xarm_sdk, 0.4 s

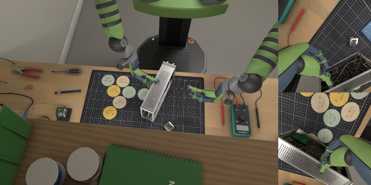R 633 -98 124, 27 89 -36, -11 -34 -93, 0, tips 14 32 146, 22 46 143, 6 46 143. L 679 65 145, -29 -90 -31, -9 -30 95, 33, tips 15 -17 147, 23 -65 144, 6 -64 144. Camera 1134 -72 1027, -43 -9 -90, -11 99 -5
right.set_servo_cartesian([632.6, -97.8, 124.2, -110.9, 0.2, -16.8])
right.set_gripper_position(0)
right.move_thumb(14.1, 32.4, 146.3)
right.move_index(21.8, 46.3, 143.4)
right.move_middle(6.0, 46.5, 143.3)
left.set_servo_cartesian([678.5, 64.6, 145.3, 108.1, 0.1, -17.8])
left.set_gripper_position(235)
left.move_thumb(15.2, -16.7, 146.8)
left.move_index(22.6, -64.6, 144.0)
left.move_middle(5.8, -64.1, 143.9)

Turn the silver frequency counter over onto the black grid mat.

right.set_servo_cartesian([638.1, -81.1, 138.2, -122.0, 0.2, -16.4])
right.move_thumb(17.9, 66.1, 140.5)
right.move_index(18.2, 27.4, 133.3)
right.move_middle(5.2, 36.3, 137.3)
left.set_servo_cartesian([686.0, 69.5, 149.6, 110.5, -3.6, -23.2])
left.set_gripper_position(372)
left.move_thumb(15.2, -7.6, 145.8)
left.move_index(23.2, -73.8, 144.0)
left.move_middle(5.8, -74.8, 143.9)
